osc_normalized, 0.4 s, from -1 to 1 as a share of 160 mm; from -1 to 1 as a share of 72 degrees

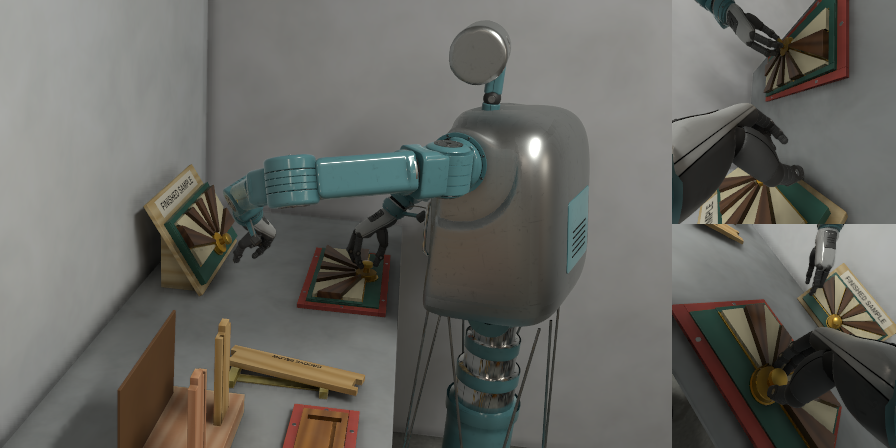R 350 -28 818, 0 0 -100, 73 68 0, 25, tips 14 26 124, 25 65 126, 6 66 126. L 541 221 863, 48 -2 -88, 19 98 8, 26, tips 15 -18 124, 15 -75 126, 7 -44 74. Base. Camera -404 1533 1529, 45 -83 -34, -86 -50 7

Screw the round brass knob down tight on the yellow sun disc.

[-0.005, 0.000, -0.005, -0.001, 0.000, 0.634, 0.24, 0.005, -0.022, 0.001, -0.007, 0.048, 0.001, 0.003, 0.045, 0.002, 0.000, 0.000, 0.000, 0.000, 0.000, 0.000, 0.46, 0.000, 0.000, 0.000, 0.000, 0.000, 0.000, 0.000, 0.000, 0.000, 0.000, 0.000, 0.000]
